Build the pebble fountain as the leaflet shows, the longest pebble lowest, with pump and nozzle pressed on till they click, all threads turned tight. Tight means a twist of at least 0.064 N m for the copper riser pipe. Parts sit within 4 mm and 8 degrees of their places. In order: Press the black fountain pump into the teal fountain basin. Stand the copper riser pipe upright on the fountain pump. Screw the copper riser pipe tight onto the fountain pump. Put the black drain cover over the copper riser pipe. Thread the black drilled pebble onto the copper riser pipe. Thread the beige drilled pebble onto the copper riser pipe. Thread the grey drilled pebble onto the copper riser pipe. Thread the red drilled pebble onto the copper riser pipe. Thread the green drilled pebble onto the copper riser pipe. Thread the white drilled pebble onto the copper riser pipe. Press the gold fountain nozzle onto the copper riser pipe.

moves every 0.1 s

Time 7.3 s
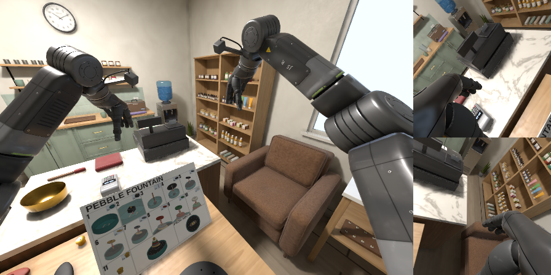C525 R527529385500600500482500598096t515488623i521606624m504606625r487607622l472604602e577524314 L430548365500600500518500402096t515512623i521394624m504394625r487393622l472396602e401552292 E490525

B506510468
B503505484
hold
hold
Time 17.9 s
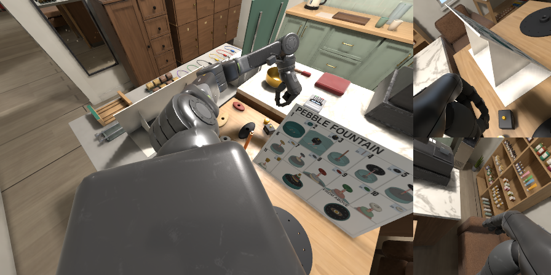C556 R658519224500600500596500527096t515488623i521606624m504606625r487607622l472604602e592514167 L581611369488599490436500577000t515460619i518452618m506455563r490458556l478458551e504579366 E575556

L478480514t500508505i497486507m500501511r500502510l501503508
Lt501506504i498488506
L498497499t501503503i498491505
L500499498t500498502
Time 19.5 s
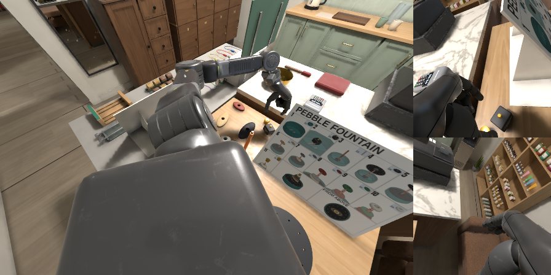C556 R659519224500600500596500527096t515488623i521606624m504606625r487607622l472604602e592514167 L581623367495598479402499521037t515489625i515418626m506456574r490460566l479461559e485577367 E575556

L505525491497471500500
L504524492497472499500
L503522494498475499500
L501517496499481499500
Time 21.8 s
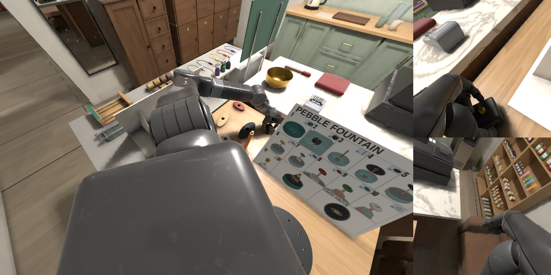C556 R659519224500600500596500527096t515488623i521606624m504606625r487607622l472604602e592514167 L584649364507597475404500473029t515483625i515422626m506456574r490460566l479461559e481584365 E575556

Lt500496500i500506500
Lt500496500i500506500
Lt500496500i500506500
Lt500495500i500503500
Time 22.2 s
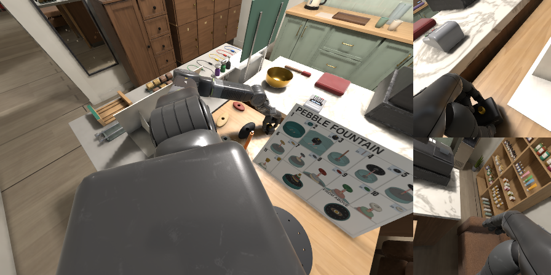C556 R659519224500600500596500527096t515488623i521606624m504606625r487607622l472604602e592514167 L584648363507597475404500473022t515479625i515428626m506456574r490460566l479461559e481584365 E575556

Lt500499499
Lt501485496i502516496m500500499r500500499
Lt503469490i504532489m500500497r500500497l500500498
Lt505458482i507542480l501500497
L500493499m500500497r500500497
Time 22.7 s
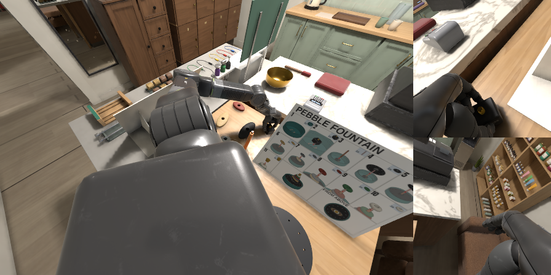C556 R659519224500600500596500527096t515488623i521606624m504606625r487607622l472604602e592514167 L584649363507597475404500473018t515477624i514430625m507456571r490460564l479461557e481584365 E575556

L499483500t505457481i508541480m500500497r500500497l501499497
L498469502m500500497r500500497
L494456505t504459482m500500497r500500497l500500498
L490447508m500500497r500500497l500500498
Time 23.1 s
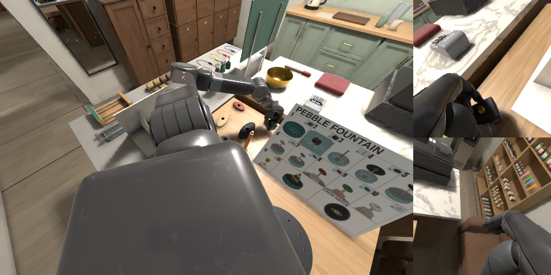C556 R659519224500600500596500527096t515488623i521606624m504606625r487607622l472604602e592514167 L583641364507597475404500473018t515476624i515430625m507456568r490460561l479460555e479577367 E575556

L486444511
L485445513m500500497r500499498l500499498
L484445515
L484450515e491441498
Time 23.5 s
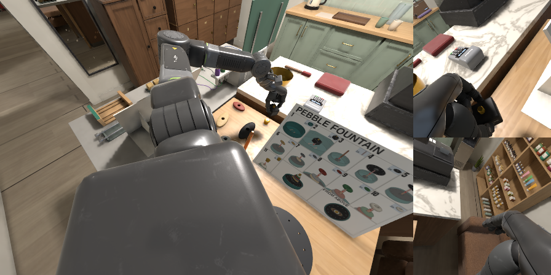C556 R659519224500600500596500527096t515488623i521606624m504606625r487607622l472604602e592514167 L578619369507597476404500473018t515476624i515430625m507456565r490460558l479460552e474553369 E575556

L487460512m500499498r499499499l500499499e492456495
L491472508
L495487503
Lr500499499l500499499
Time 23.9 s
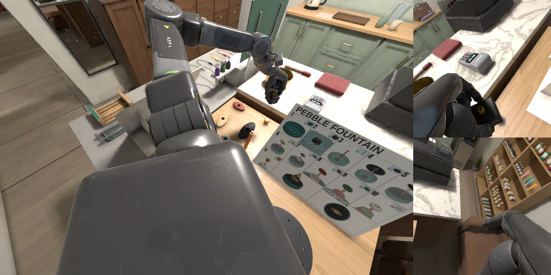C556 R659519224500600500596500527096t515488623i521606624m504606625r487607622l472604602e592515168 L574604374507597476404500473018t515476624i515430625m507455563r490459557l478459551e472540368 E575556

hold
hold
hold
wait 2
L499499498
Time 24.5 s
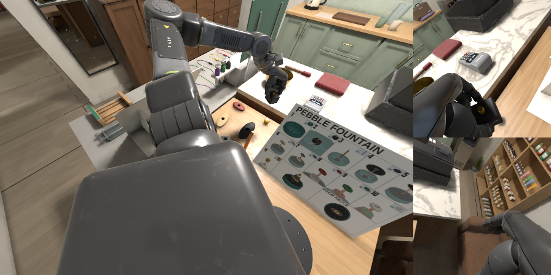C556 R659519224500600500596500527096t515488623i521606624m504606625r487607622l472604602e592514167 L574604374507597475404500473018t515476624i515430625m507455562r490458556l478458551e472541367 E575556

hold
hold
hold
B499499503
B494493512
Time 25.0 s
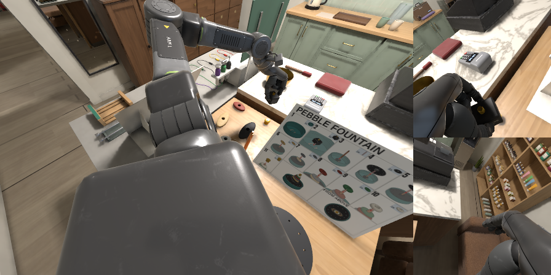C557 R659519223500600500596500527096t515488623i521606624m504606625r487607622l472604602e592515167 L573605374506597475404500473018t515476624i515430625m507455562r490458556l478458551e472541367 E575556

B488485526
B482477541
B476470553
B471464563
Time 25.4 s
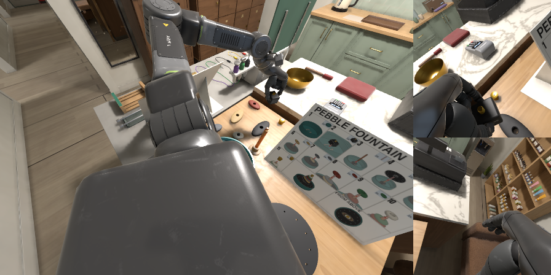C557 R658519222500600500596500527096t515488623i521606624m504606625r487607622l472604602e591515165 L573605373506597475404500473018t515476624i515430625m507455562r490458556l478458551e475539369 E575556

B469459571
B468457574
B467456577
B469459572
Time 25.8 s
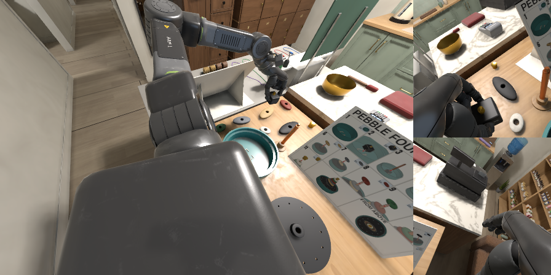C556 R659519223500600500596500527096t515488623i521606624m504606625r487607622l472604602e592515167 L574604374507597475404500473018t515476624i515430625m507455562r490458556l478458551e477541371 E575556

B471461568
B474466559
B479473548
B484481535
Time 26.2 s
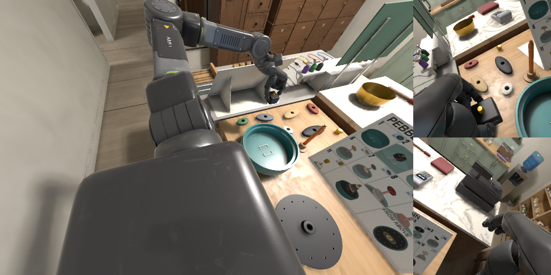C556 R659519224500600500596500527096t515488623i521606624m504606625r487607622l472604602e593514169 L574604374507597476404500473018t515476624i515430625m507455562r490458556l478458551e473541369 E575556

B491489520
hold
hold
hold
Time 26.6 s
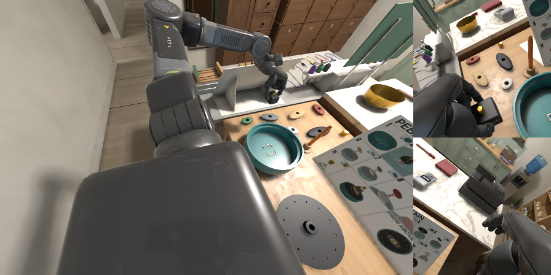C556 R659519224500600500596500527096t515488623i521606624m504606625r487607622l472604602e592514168 L574605374507597475404500473018t515476624i515430625m507455562r490458556l478458551e472541368 E575556

hold
hold
L498496496
hold
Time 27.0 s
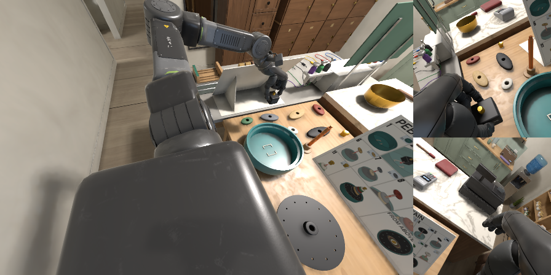C556 R659519223500600500596500527096t515488623i521606624m504606625r487607622l472604602e592515167 L574604374507597475404500473018t515476624i515430625m507455562r490458556l478458551e472540368 E575556

hold
hold
L501501490
R499499498 L501504478
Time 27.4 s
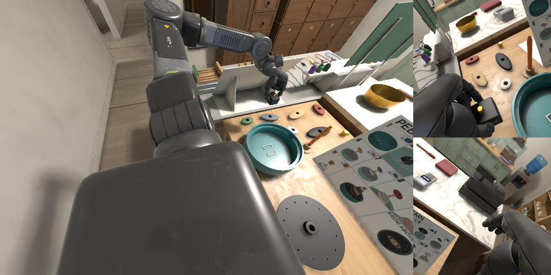C557 R659519224500600500596500527096t515488623i521606624m504606625r487607622l472604602e592514167 L574605373507597475404500473018t515476624i515430625m507455562r490458556l478458551e472540367 E575556

L502508464
L503511456
L504513451
L504515451
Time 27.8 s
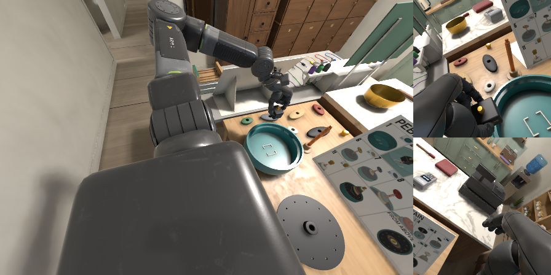C556 R659519223500600500596500527096t515488623i521606624m504606625r487607622l472604602e592515167 L575610357506597476404500473018t514476624i515430625m507455562r490458556l478458551e473541368 E575556

L504518453
L504520455499499500500
L503525460
L503529466500499499500
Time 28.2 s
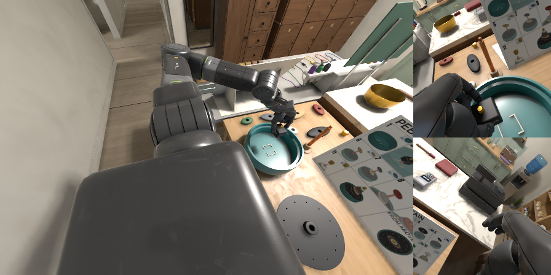C556 R659519224500600500596500527096t515488623i521606624m504606625r487607622l472604602e592514167 L577619339507596475404499472018t514476624i515430625m507455562r490458556l478458551e475565368 E575556

L501528477
L500522487
L499513495
hold
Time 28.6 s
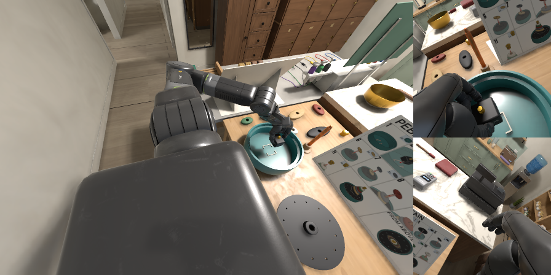C556 R659519224500600500596500527096t515488623i521606624m504606625r487607622l472604602e592514168 L578629333507597475404500472018t514476624i515430625m507455562r490458556l478458551e476577366 E575556

hold
hold
hold
L500509499
L500521499501499500500
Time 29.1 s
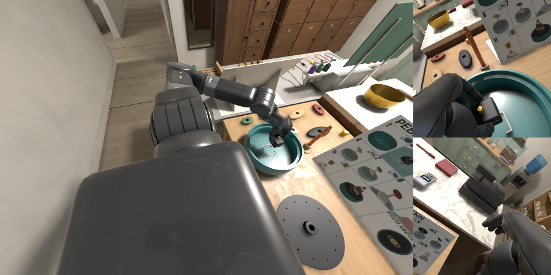C556 R659519224500600500596500527096t515488623i521606624m504606625r487607622l472604602e592514168 L578631333507597475404500472018t514476624i515430625m507455562r490458556l478458551e476578366 E575556

L499530498
L499530498501499499500
L499527498
L499521498
